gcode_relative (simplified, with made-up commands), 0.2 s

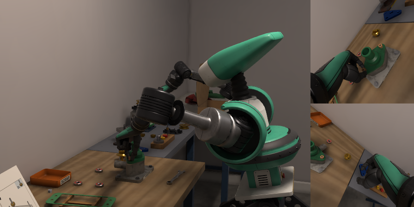R 465 -213 205, -1 1 -100, 100 1 -1, 14, tips 15 26 124, 15 67 125, 6 44 74, -10 40 66, -21 39 60. L 486 58 90, 1 0 -100, -90 43 -1, 1, tips 15 -36 123, 16 -60 124, 6 -43 69, -10 -40 61, -21 -40 55. Base. Camera -102 1554 575, 31 -94 -17, -95 -31 1

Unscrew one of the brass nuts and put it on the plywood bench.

T1 G91 G1 X0.0 Y0.0 Z0.0 A0.0 B0.0 C0.0 S14.3
T2 G91 G1 X0.5 Y-0.2 Z0.1 A-0.1 B0.2 C22.3 S0.0
T2 M100 (middle) 0.1 -0.1 -1.7
T2 M100 (ring) -0.1 -0.2 -1.6
T2 M100 (little) 0.0 0.3 -1.1
